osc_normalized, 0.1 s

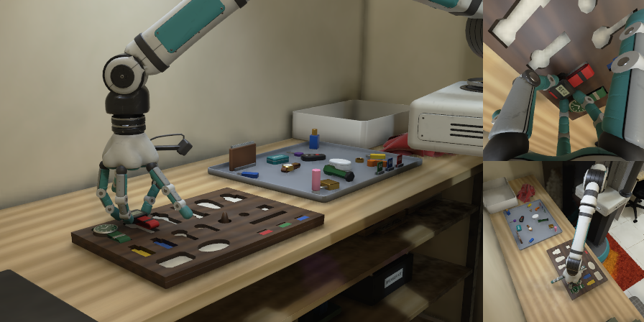R 616 371 828, 0 0 -100, 23 97 0, 35, tips 0 -26 147, 113 -37 129, 15 20 147, -14 21 147, -113 -37 129. Base. Camera -108 1140 1179, 52 -82 -24, -85 -53 -1

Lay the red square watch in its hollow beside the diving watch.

[0.006, -0.003, 0.000, -0.001, 0.001, -0.020, 0.74, 0.000, 0.000, 0.000, 0.000, 0.000, 0.000, 0.000, 0.000, 0.000, 0.000, 0.000, 0.000, 0.000, 0.000, 0.000, 0.000, 0.000, 0.000]
